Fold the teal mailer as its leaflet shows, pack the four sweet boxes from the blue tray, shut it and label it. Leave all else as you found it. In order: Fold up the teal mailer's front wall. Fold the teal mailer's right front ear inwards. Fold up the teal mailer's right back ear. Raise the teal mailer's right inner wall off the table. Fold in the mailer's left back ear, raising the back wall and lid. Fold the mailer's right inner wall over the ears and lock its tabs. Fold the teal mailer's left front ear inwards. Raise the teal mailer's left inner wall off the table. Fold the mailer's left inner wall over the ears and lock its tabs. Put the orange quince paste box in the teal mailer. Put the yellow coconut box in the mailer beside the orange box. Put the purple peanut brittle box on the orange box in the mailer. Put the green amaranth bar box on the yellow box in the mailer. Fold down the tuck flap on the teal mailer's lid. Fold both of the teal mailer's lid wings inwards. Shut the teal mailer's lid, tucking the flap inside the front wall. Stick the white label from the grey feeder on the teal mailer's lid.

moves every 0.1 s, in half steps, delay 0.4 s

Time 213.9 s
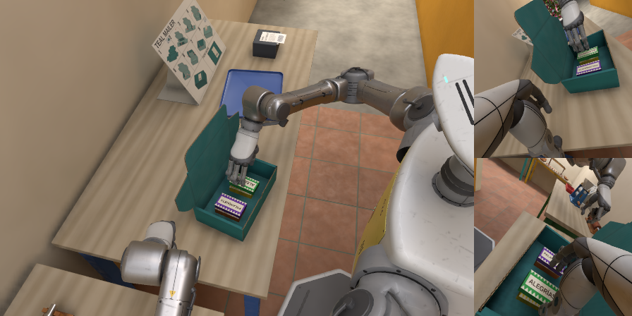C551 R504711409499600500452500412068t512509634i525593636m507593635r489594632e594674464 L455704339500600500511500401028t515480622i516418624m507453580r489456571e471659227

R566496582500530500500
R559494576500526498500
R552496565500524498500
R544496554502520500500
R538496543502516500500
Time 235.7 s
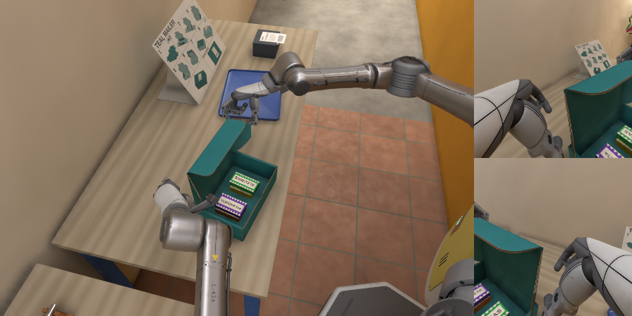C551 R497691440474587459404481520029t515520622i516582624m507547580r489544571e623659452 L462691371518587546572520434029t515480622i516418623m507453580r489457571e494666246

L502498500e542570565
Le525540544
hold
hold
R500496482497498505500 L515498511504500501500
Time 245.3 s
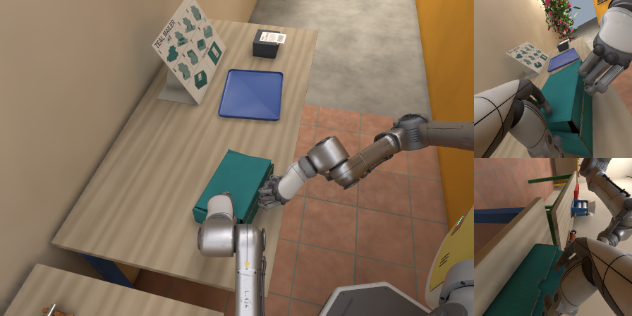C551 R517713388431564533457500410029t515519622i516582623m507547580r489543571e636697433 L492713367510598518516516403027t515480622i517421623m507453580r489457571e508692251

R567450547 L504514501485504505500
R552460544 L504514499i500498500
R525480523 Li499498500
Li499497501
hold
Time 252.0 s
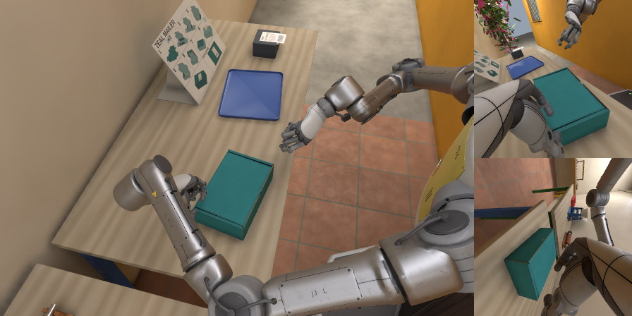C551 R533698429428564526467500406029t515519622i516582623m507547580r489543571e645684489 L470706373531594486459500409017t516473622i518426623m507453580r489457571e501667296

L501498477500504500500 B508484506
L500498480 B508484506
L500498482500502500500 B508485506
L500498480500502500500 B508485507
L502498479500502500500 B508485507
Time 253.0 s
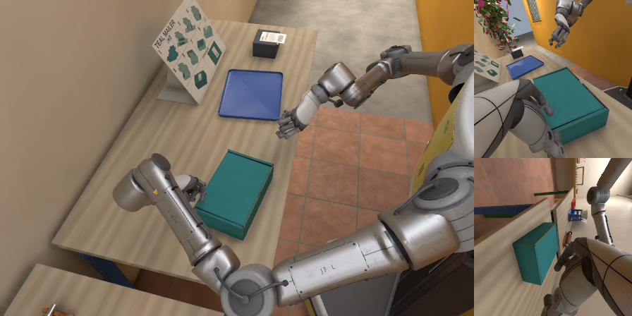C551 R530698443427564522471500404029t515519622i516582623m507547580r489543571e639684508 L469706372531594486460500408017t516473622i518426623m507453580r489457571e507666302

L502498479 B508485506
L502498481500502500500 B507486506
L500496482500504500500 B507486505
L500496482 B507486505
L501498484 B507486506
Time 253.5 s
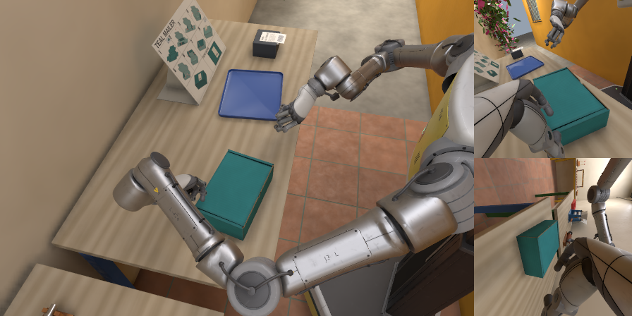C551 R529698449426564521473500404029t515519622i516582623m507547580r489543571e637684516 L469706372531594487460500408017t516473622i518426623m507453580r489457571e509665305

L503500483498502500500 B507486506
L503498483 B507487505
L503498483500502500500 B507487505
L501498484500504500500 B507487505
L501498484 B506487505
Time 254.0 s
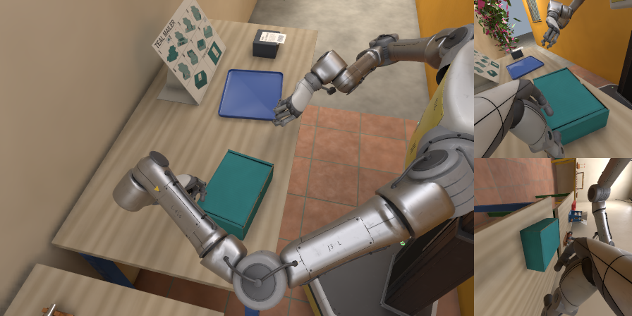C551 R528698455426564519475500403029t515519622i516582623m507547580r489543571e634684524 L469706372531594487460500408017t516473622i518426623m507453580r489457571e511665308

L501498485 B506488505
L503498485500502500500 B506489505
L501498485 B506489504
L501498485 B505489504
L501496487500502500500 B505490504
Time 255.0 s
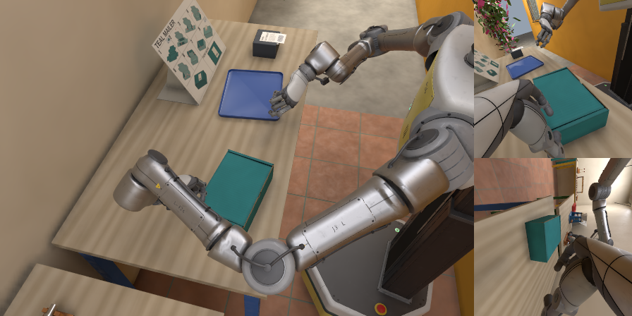C551 R525698466425564516479500402029t515519622i516582623m507547580r489543571e629684539 L469706372531594486460500409017t516473622i518426623m507453580r489457571e515663314

L502498491 B504493503
L502498491500502500500 B504493503
L502498491 B503493503
L503498493 B503494503
L503496493 B503494502
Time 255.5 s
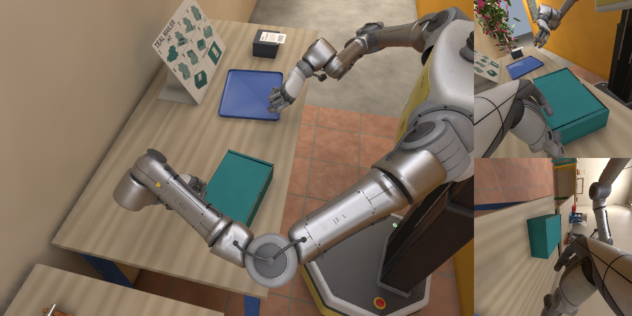C551 R524698470425564515480500402029t515519622i516582623m507547580r489543571e626684545 L469706372532594486460500408017t516473622i518426623m507453580r489457571e517663317

L503498493 B503495502
L501498496500502500500 B502495502
L501498496 B502496501
L504498497 B502497501
L504498497 B501497501
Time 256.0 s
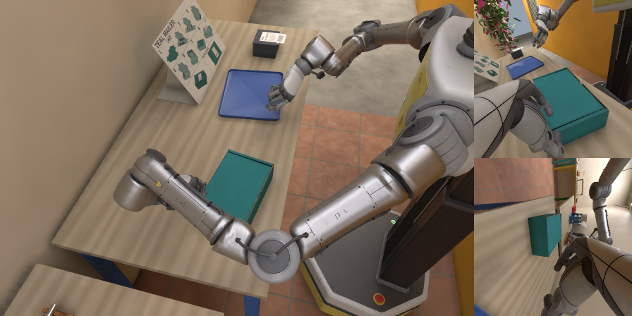C551 R523698473425564514481500402029t515519622i516582623m507547580r489543571e625684549 L469706372532594487460500408017t516473622i518426623m507453580r489457571e518662319

L501498496 B501497501
hold
B501499501
hold
L504498499
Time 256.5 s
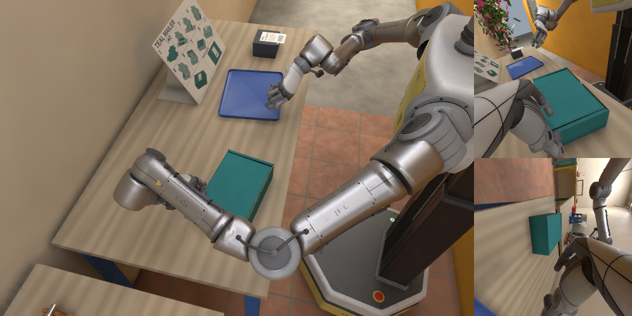C551 R523698474425564514482500402029t515519622i516582623m507547580r489543571e624684550 L469706373532594486460500409017t516473622i518426623m507453580r489457571e518662320

hold
hold
hold
R513502534510492498500i500499500
R527506570520486496500t501504500i501495500
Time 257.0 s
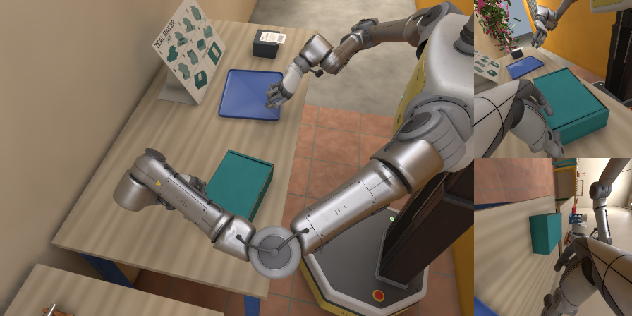C551 R523698475425564514482500402029t515519622i516582623m507547580r489543571e624684551 L469706372532594486460500408017t516473622i518426623m507453580r489457571e518662321

R535506591523482495500t501507500i501492500
R537506597525480495500t502510500i501490500
R535508597525478495500t502510500i501495500
R535508597527478494500t501504500i501495500
R535508597527480494500i500499500
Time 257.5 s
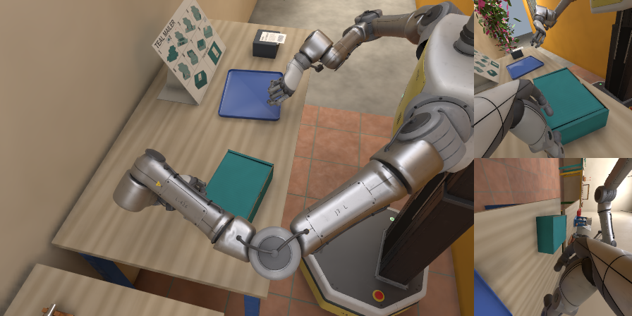C551 R525698482425564515487508401027t515520622i517580623m507547580r489543571e628676557 L469706372532594487460500408017t516473622i518426623m507453580r489457571e518662321

R536508595527480492500t500503499i500495499m500500499
R537508597527480492500t500501500i500499500m500500501
R536506595527480492500t500503499i500497499m499500500
R536508595527478494500t500508498i501492497m500500497r500500497
R534508595527478494500t500501500i500500501m500501500r500500501
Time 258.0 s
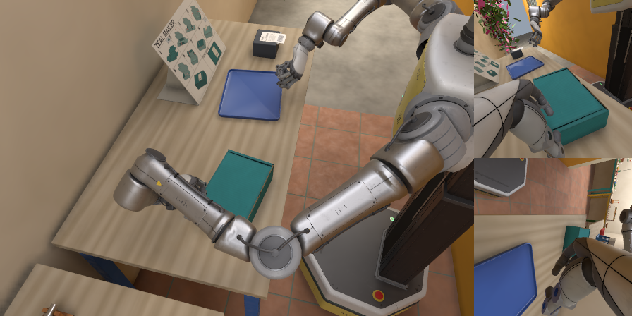C551 R534701508424563516508532406012t516530622i518570624m507547580r489543571e642645569 L470706372532594487460500408017t516473622i518426623m507453580r489457571e518662321

R534508595529480492500i500502501m500500501r500500501
R536508593529480492500
R536508595527480494500m500500501
R535508597527480494500
R536508595527480494500
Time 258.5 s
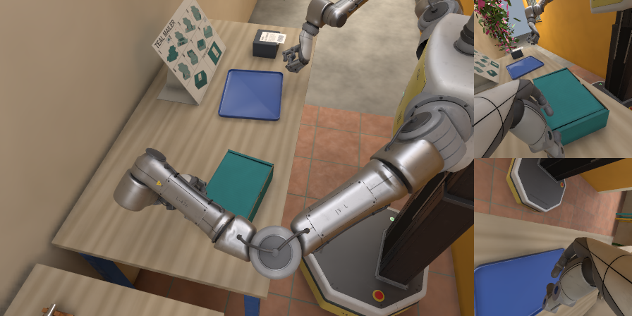C551 R544703535424563516528554420003t517537621i519565622m507547578r489543570e652627569 L470706372532594486460500408017t516473622i518426623m507453580r489457571e518662321

R536508593527480494500
R534508595529480494500
R534510595529480494500
R536510595527480494500
R534512593527480494500
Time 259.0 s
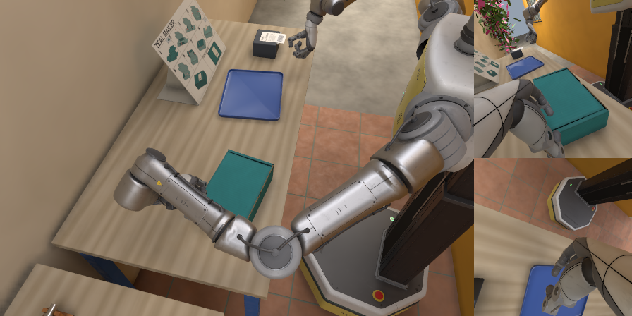C551 R553706561424563518544569443008t517533622i519569623m507547580r489543571e659621568 L470706373532594486460500408017t516473622i518426623m507453580r489457571e518662321

R518520584525482495500
R501532571522486497500
R481540547514492499500
R468540523
R469534509
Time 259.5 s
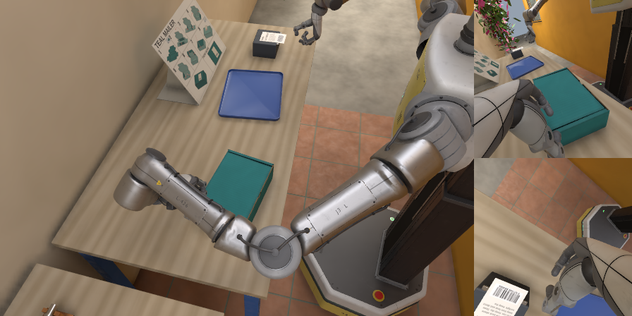C551 R563709588424562518557578472008t517533622i519569623m507547580r489543571e663620567 L470706373532594486460500408017t516473622i518426623m507453580r489457571e518662321

R476526501
R488514500
hold
hold
hold
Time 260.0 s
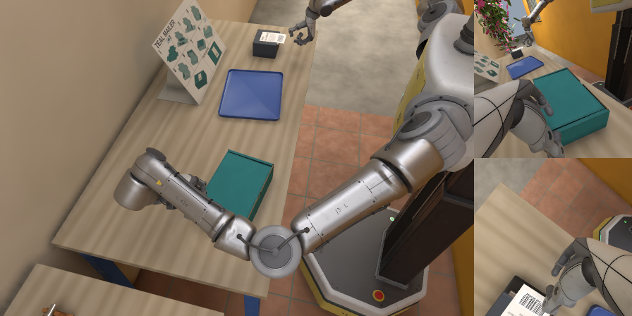C551 R558719600423562519560579485008t517533622i519569623m507547580r489543571e656629569 L469706373532594486460500408017t516473622i518426623m507453580r489457571e518662321

hold
hold
R499496496
hold
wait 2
R487498505
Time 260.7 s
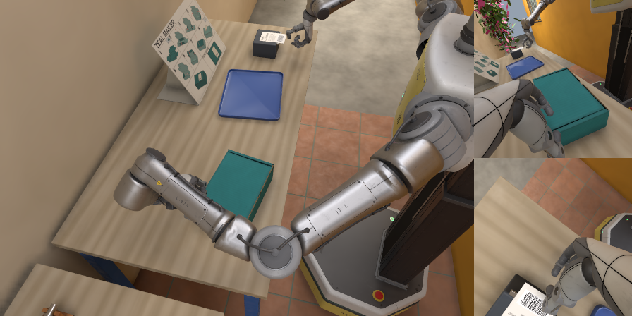C551 R556721600423561519559579485008t517533622i519569623m507547580r489543571e654631569 L470706373532594486460500408017t516473622i518426623m507453580r489457571e518662321

R471498510e464512503
R467498509
R473496506
R482498504
R488496502
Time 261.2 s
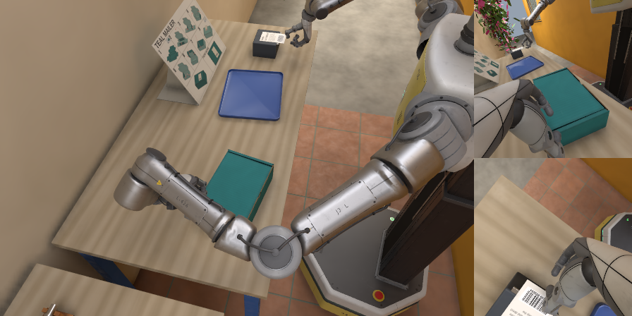C551 R554720601423561519559579485008t517533622i519569623m507547580r489543571e653631569 L470706373532594486460500408017t516473622i518426623m507453580r489457571e518662321

hold
hold
Rt500501500i500499500
Rt501504500i500495500
hold
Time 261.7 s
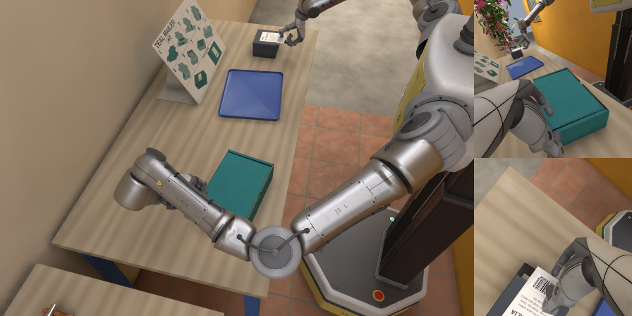C551 R548720602423561519559579485009t517533622i519569623m507547580r489543571e647633570 L470706373532594486460500408017t516473622i518426623m507453580r489457571e518662320

Rt500504500i500495500
Rt501504500i501495500
Ri501495500
Rt500499500i501495500
Rt500499500i500495500
Rt500501500i500499500
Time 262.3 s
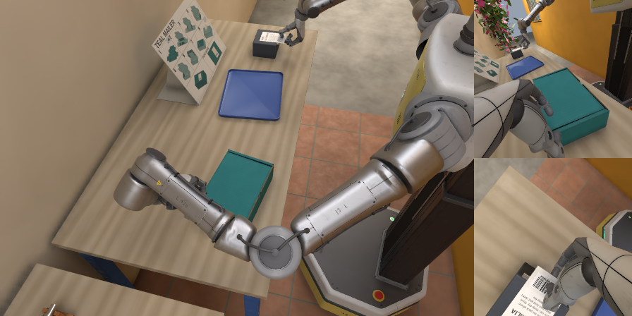C551 R548720602423561519559579485002t518538622i519564624m507547580r489543571e646633570 L470706373532594486460500408017t516473622i518426623m507453580r489457571e518662320

Rt500504499i500498498m500500499r500500499
Rt500505499i500497498m500500496r500500497
hold
Rm500500497r500500497
Rm500500497r500500497
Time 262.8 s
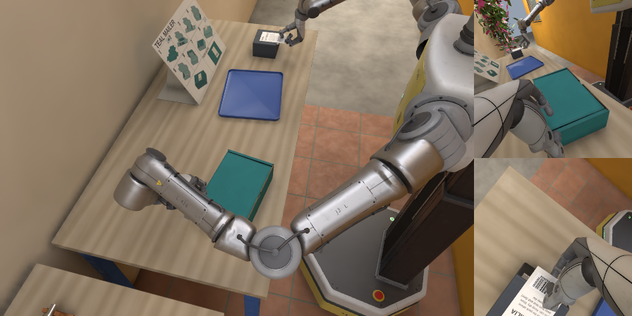C551 R548720602423561519559579485000t518538622i519558624m507547580r489543571e646633570 L470706373532594486460500408017t516473622i518426623m507453580r489457571e518662320

Rm500500497r500500497
Rm500500497r500501497
R502492500m500500497
R502484500
R500472500t500505499r500501499
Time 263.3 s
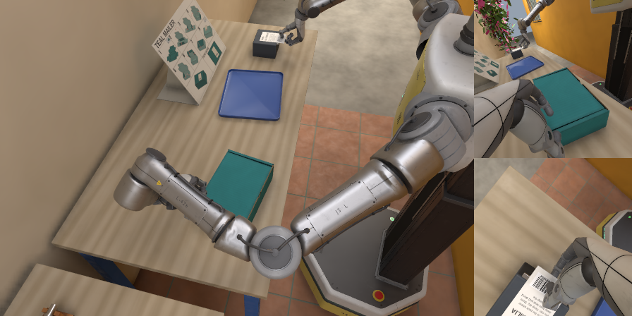C551 R548720602423561519559579485000t518538622i519558624m507547575r489544567e646633570 L470706373532594486460500408017t516473622i518426623m507453580r489457571e518662320

R498462500t500504499
R496450501i500498499
R494438501
R494426499t500501500i500499500
R493416495t500499500i500501500
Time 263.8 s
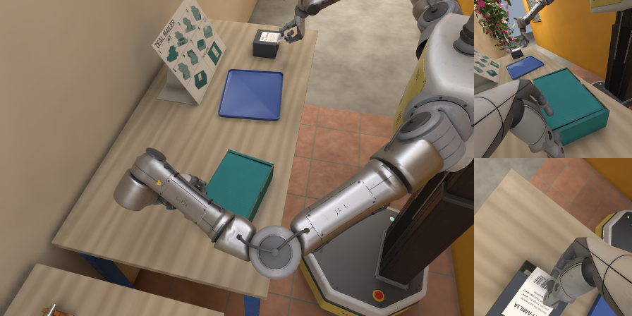C551 R547715602423561519559579485000t518542622i520557623m507547571r489545564e647631570 L470706373532594486460500408017t516473622i518426623m507453580r489457571e518662320

R486414474
R480424445t500498500i500502500
R477452419500502500500t500498500
R476480403t499496500i499504500e480494500
R472492396500502500500t499495500i498509500m500500502r500499502
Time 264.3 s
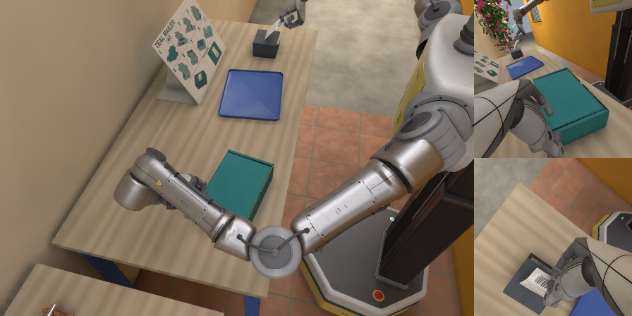C551 R545697602423561520559579485000t518542622i520557623m507547571r489545564e649625569 L470706373532594486460500408017t516473622i518426623m507453580r489457571e518662320

R474498393i498509500m500500505r500499505
R474498393500502500500i499508500m500500505r500499506
R474498393m500500505r500499505
R474498393498502500500t500500501m500499503
R474496395498502500500i500500501m500500502
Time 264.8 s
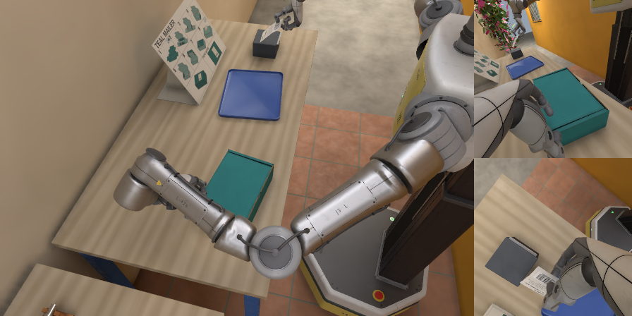C551 R538689578424561521559579484003t517537622i519564623m507547572r489545565e646621569 L470706373532594486460500408017t516473622i518426623m507453580r489457571e518662321

R476496393500502500500i500499501m500500502r500500501
R476498395500502500500i500498501e429518490
R474498395498502500500i500498500e424518487
R474498395498502500500i500498500e416522481
R476498395500502500500i500498500e415524475
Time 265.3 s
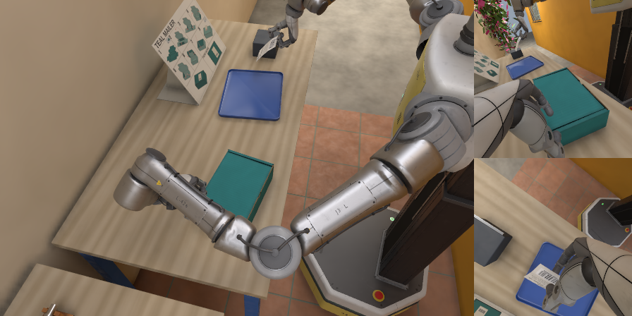C551 R531688549425562523559579482006t517536622i518570624m507546578r489543571e634625569 L470706373532594486460500408017t516473622i518426623m507453580r489457571e518662321

R476498393500502500500i500498500e410524468
R476498395500502500500i500498499e408518462
R474498395500502500500i500498499e407520454
R474496395498502500500e407520446
R476496395498502500500e410512441
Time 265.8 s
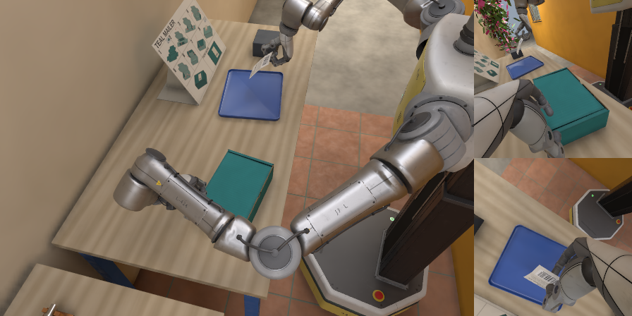C551 R523688520425561525558579481005t517536623i518567624m507547580r489543571e613631564 L469706372532594486460500408017t516473622i518426623m507453580r489457571e518662320

R476498395500502500500e413512436
R476498395500502500500
R476496395
R476498397498502502500
R476498397
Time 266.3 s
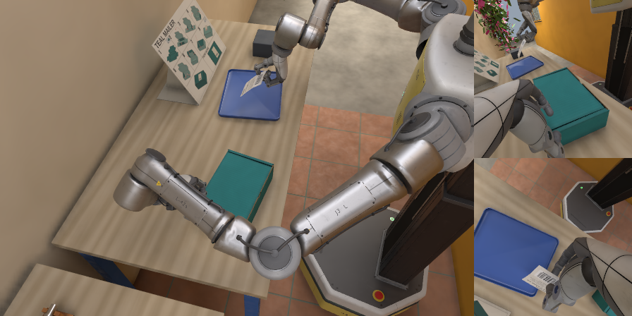C551 R516688490426562527558579479004t517536623i518565624m507547580r489543571e588635551 L470706372532594486460500408017t516473622i518426623m507453580r489457571e518662320

R476496397500502500500
R478496394500502500500
R476496395498502500500
R476496397498502500500
R476496397498502502500
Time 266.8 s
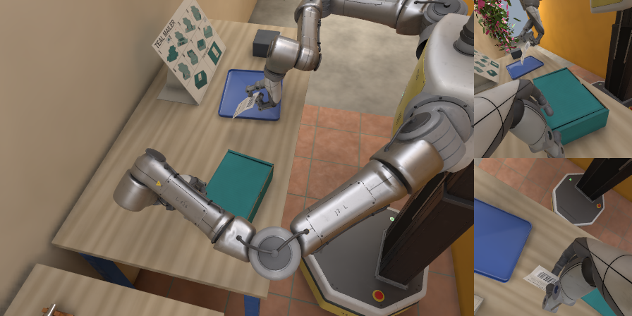C551 R508688461427562529557579478004t517536623i518565624m507547580r489543571e566637530 L469706372532594486460500408017t516473622i518426623m507453580r489457571e518662320

R476496397498502502500i500501500
R476496397
R477496401498500500500
R479498408498502500500
R484500424i500499500
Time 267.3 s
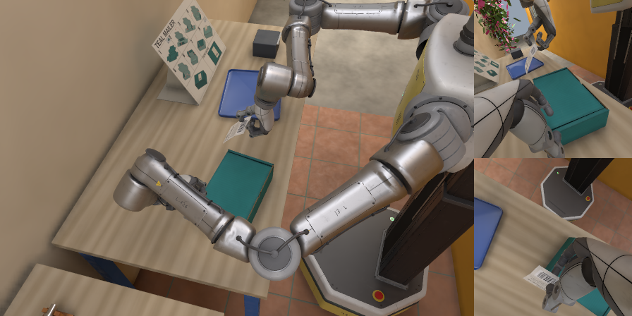C551 R501687432428562531557579476004t517536623i518565624m507547580r489543571e552636503 L469706372532594486460500408017t516473622i518426623m507453580r489457571e518662320

R487502437498500502500e495470427
R491510459e498462451
R495516478e500470471
R499512494
hold
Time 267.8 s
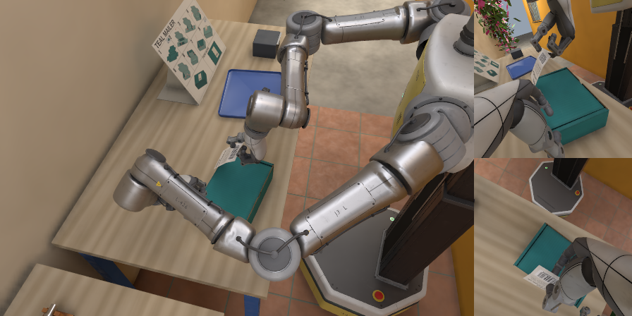C551 R495688407429562532557578475005t517536623i518566624m507547580r489543571e548635476 L469706372532594486460500408017t516473622i518426623m507453580r489457571e518662320

hold
R504496501500500500500
hold
hold
R502498502i499500500
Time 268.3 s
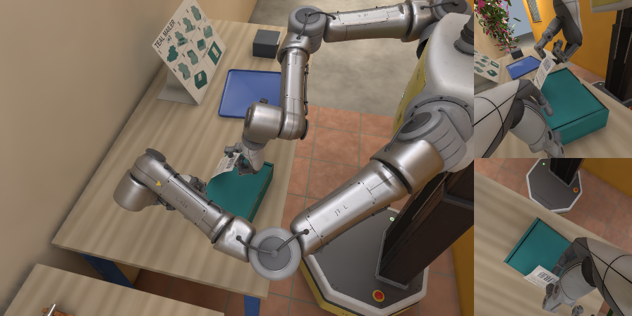C551 R493691403428562532556579475004t517536623i519566624m507547580r489543571e548629468 L469706372532594486460500408017t516473622i518426623m507453580r489457571e518662321

hold
R510504500496502503500e501494504 L503498504
R522512495491506504500e500488510 L502498508
R522518495491508504500e500488508 L508496521e489490506
R512520500495504503500e500494500 L518496535e493486504
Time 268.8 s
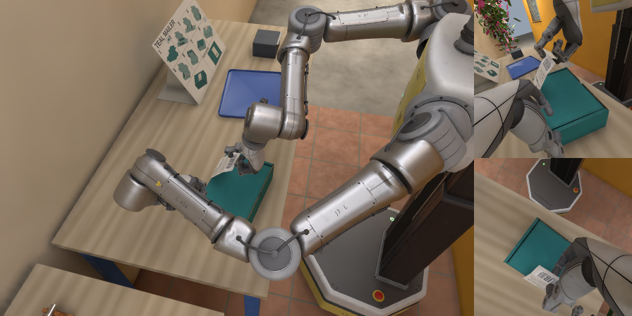C551 R493690403428562532556579475005t517536623i518566624m507547580r489543571e548629468 L469706372532594487460500408017t516473622i518426623m507453580r489457571e518662321

R504520501e501496494 L526496546e495498507
R502516502e500494492 L532500555
R508516498e501490487 L535500562e496506511
R519522494e501494487 L537500568e496520519
R525526493e500510492 L539504568
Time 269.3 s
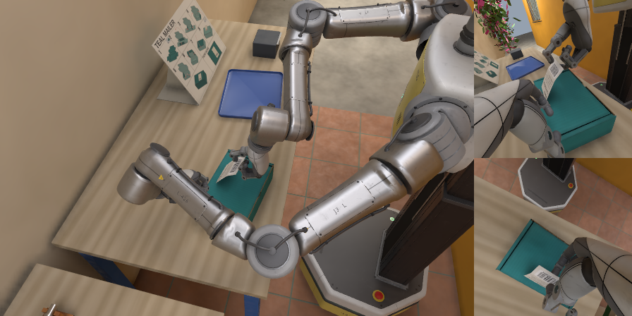C551 R496695402428561532553579468005t517536623i518566624m507547580r489543571e547626470 L471706378532594486460500408017t516473622i518426623m507453580r489457571e518660321

R523526493e500514492 L539508568
R521528494e498522490 L537510562
R517528494e500524492 L533514552
R515524495e500520492 L526520537
R511518496e500516492 L519524525
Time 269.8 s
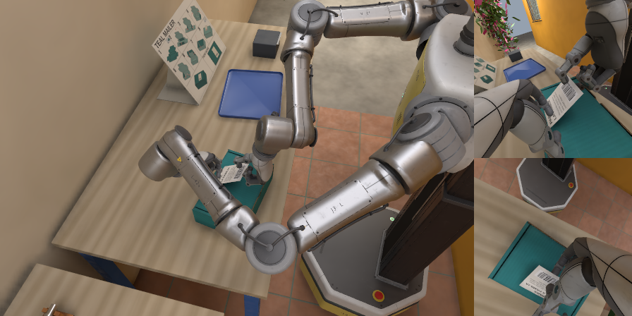C551 R500702400428561532553579468005t517536623i518566624m507547580r489543571e548625468 L482707397532594486460500408017t516473622i518426623m507453580r489457571e517665325

R506510499i500500499e502508498 L511524512
R504504501 L507524505500502500500
L506522501
L504520499
L502514500
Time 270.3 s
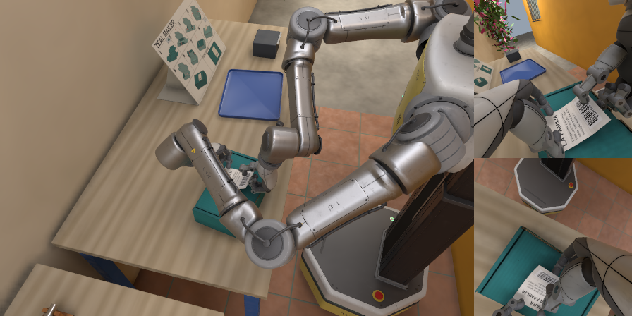C551 R503708399428561532553579468005t517536623i518566624m507547580r489543571e548629466 L487713406532594486460500408017t516473622i518426623m507453580r489457571e518669328

Ri499500501 L502512500
L502514500
Lt500498500i500502500
L502512500500500500500t500494500i500506499m500500497r500499497
Lt500489498i501511497r500500497
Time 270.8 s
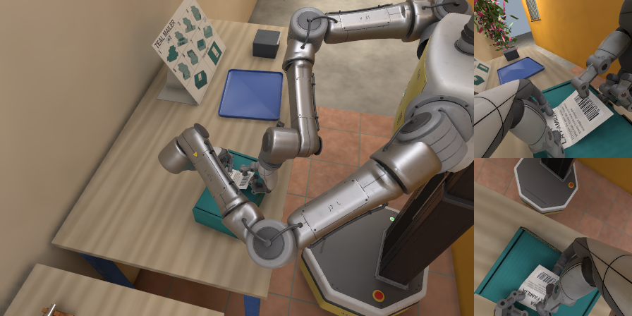C551 R503709399428561532553579468005t517536623i518566623m507547580r489543571e548629466 L488717406531594486459500409017t516473621i518426623m507453580r489457571e518672329

Ri500499499 Lt500488498i501511497m500500496r500500497
L504508501t500493500i501505499m500500497r500500497
Lt499499502i499498502m500500497r500500497
R503496505 Lt498508503i498491504m500500502r500500504
Lt498511503i498488504
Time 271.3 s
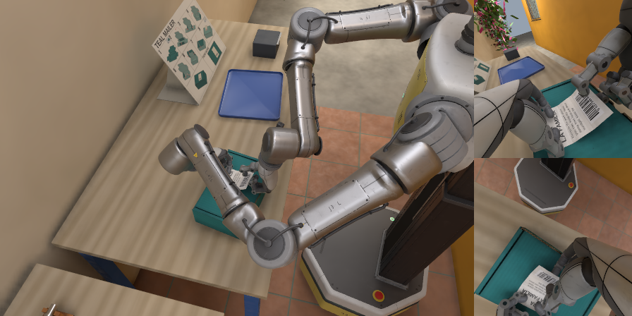C551 R503709399428561532553579468005t517536623i518566624m507547580r489543571e548629466 L487718406531594486459500409004t517465619i519436620m507453577r489456568e519672329

Lt498513504i498487504
Lt498513504i498487504m500500502
Lt498512504i498488504m500500502
Lt498511504i498489504m500500503
Re500510502 Lt498511504
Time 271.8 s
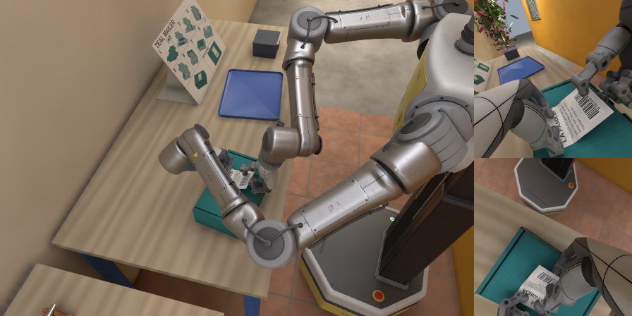C551 R503708399428561532553579468005t517536623i518566624m507547580r489543571e548629467 L488718406531594486459500409007t517467620i519433621m507453577r489457571e519672329

Re502542510
Ri500499500e506580517 Li498491504
R502500500e511596514 Lt498511503
R502500500e515594505 Lt498511503
Re520590498
